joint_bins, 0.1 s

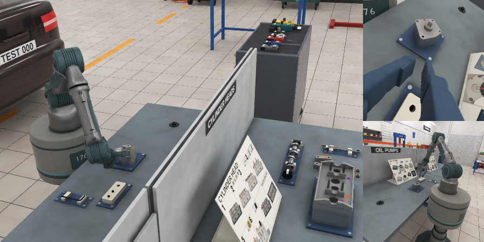R joints 16 46 97 27 81 15, 471 -14 105, -46 60 -66, 75 66 8, 16. Torso joints 207. Base. Camera 1766 -833 1076, -65 60 -46, 70 72 -4

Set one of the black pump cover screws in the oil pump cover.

133 137 117 133 140 133 46 128 128 128 128
